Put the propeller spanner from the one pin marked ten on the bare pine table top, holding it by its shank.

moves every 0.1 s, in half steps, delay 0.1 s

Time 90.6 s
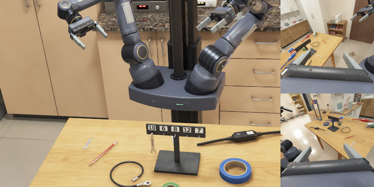C531 R431693692561545434424510436110e454661783 L548681676420540455462526589110e627697761

hold
B502495500
B506483500
B511468500
B513459500
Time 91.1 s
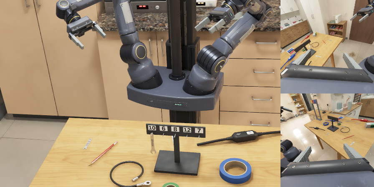C531 R426692692560545434424509436110e447661783 L542681676420540455462525589110e621697761

B513460500
B509472500
hold
hold
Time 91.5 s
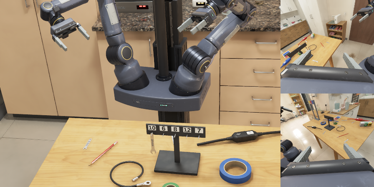C531 R411693693561545434424510436110e434661783 L527681676421541455463526589110e608697762

hold
hold
hold
hold
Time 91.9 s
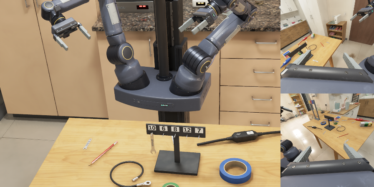C531 R412693693561545434424510436110e434661783 L529681676420540455462526589110e608697762

hold
hold
Le489492511
Le470482527
Le455474536
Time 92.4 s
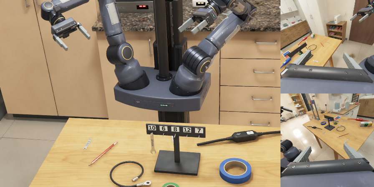C531 R412693693561545434424510436110e434661783 L529681676420540455462525589110e605695764

Le449470536
Le448470534
Le446470531
Le443470528
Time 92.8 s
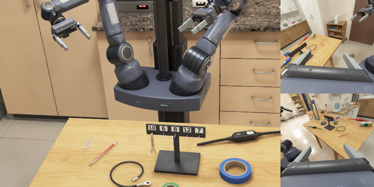C531 R412693693561545434424510436110e434661783 L529681676420540455462526589110e595689772

Le439470525
Le439472521
Le438472517
Le436472514
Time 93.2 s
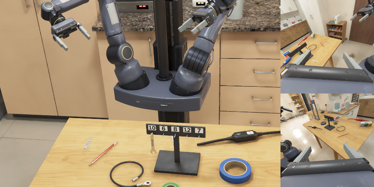C531 R412693693561545434424510436110e434661783 L529681676421540455462526589110e582683776

L499500498500500500460e440474509
L494508490502498501460e460482502
L490518477502494501460
L481532456503486503500
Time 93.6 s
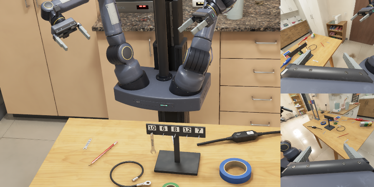C531 R412693693561545434424510436110e434661783 L528682675421541454461525589110e573679777

L474548435505480503460
L465560420505476503460
L462568409505474503460
L459570404507472504460
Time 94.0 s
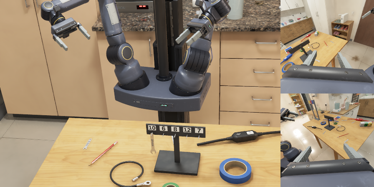C531 R412693693561545434424510436110e434661783 L522693661427541445449521583070e571673769

L460570402507470504500
L461568405507470504500
L461570405507470506500
L461570405507470506500
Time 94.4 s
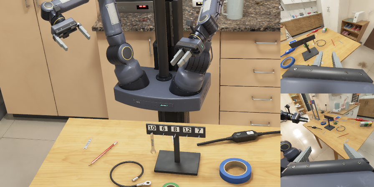C531 R412693693561545434424510436110e434661783 L513707641438542433432515572030e571664750

L463568407505470503500
L463566405505470503500
L462566403505470505500
L463564405507472506500
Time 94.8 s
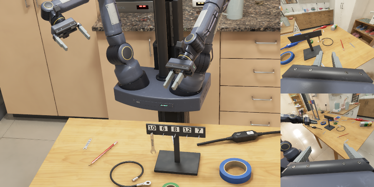C531 R412693693561545434424510436110e434661783 L505722621452544424419510557030e572661720

L463564405507472504500
L464564401507470504500e482546340
L464562403505472503500
L470556411505474505500
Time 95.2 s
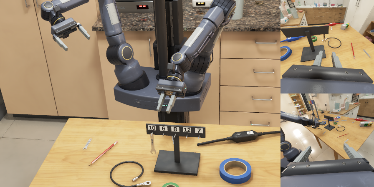C531 R412693692561545434424510436110e434661783 L497736601467547418408504540030e569670688

L472548418505476505500
L480538428503480503500
L486526444502484501500
L491514463501490502500
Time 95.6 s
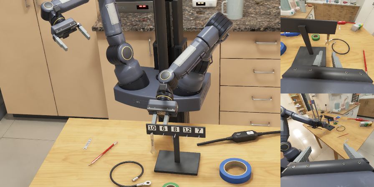C531 R412693692561545434424510436110e435661784 L492746584479550416403501525030e561679671

L493506480499494502500
L498502491
L501498498
hold
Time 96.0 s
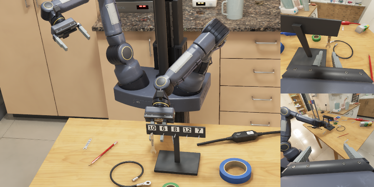C531 R412693693561545434424510436110e435661784 L491748580482550415402500521030e559681669

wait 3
L501496502
hold
hold
L499498502
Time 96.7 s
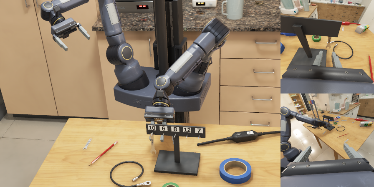C531 R412693692561545434424510436110e435661783 L491747580482550415402500521030e559681669

L499496498
L496494491
L493492481
L491490473502500501500
L492492469
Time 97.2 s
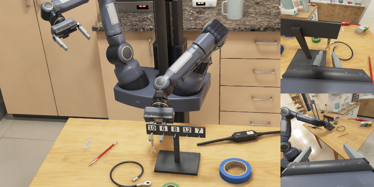C531 R412693693561545434424510436110e435661783 L490746577482550415402500521030e557682668

L494496469
L496498476
L497496481
L499498487
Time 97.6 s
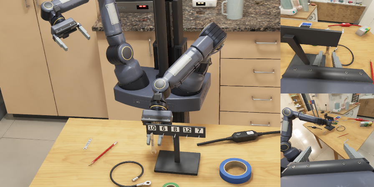C531 R412693692561545434424510436110e435661784 L488745571482551416402500521030e555684665

L500500494
L501498498
hold
hold
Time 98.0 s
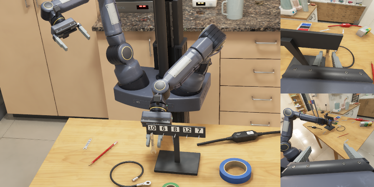C531 R412693693561545434424510436110e435661784 L488746570482551416402500521030e555685664

L501498502500498500479
hold
hold
hold
hold
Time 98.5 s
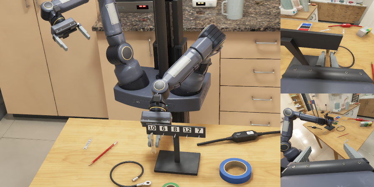C531 R412693693561545434424510436110e435661784 L488746570482551416402500520011e555685664

hold
L500496500498502499497
L499494496
L500494492500500500500
L499496489
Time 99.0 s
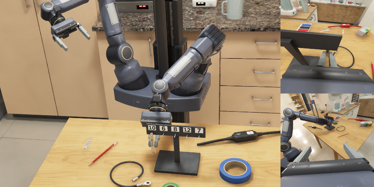C531 R412693693561545434424510436110e435661784 L488745569482550415402500521011e554685664

L498496485
L496496484
L493496488
L485500494
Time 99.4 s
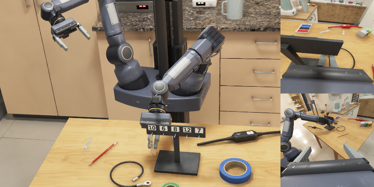C531 R412693692561545434424510436110e435661784 L487745566482551416402500521011e553687662

L475502502
L463504509
L460502512
L466500510
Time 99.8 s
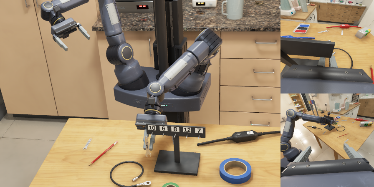C531 R412693692561545434424510436110e435661784 L480745566482551416402500521011e548688661

L479498509
L490498506
hold
hold
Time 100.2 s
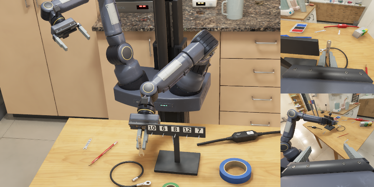C531 R412693693561545434424510436110e435661784 L476746567482550416402500521011e546689660

hold
L499498502498506491500
L495498505499512481500
L489498510498522462500
L486496515496532445500
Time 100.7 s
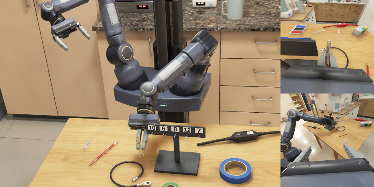C531 R412693692561545434424510436110e435661784 L476746568482552416404509526011e545688661

L486496523497540435500
L486494529497542435500
L489494534496542437500
L491494535498544437500
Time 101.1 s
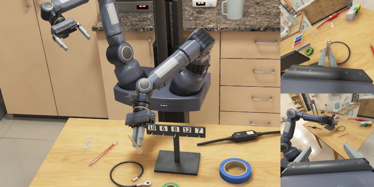C531 R412693693561545434424510436110e435661784 L472745572484557419429550550011e543686663

L495494536498544437500
L497494536498546437500
L497494536497548439500
L497494534499548442500
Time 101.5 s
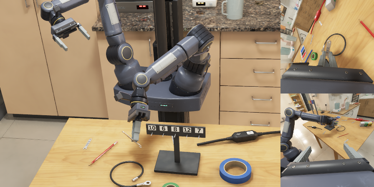C531 R412693693561545434424510436110e435661784 L471744580485563423476573564011e543683665

L499494537499550442500
L499494537499550442500
L499496537499550442500
L499502537500550444500
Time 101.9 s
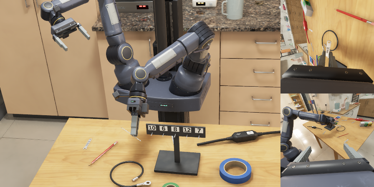C531 R412693693561545434424510436110e435661784 L470743587486568428530572562011e544681667

L498510539500554444500
L499520537500554444500
L499530537500554446500
L496540538502556447500
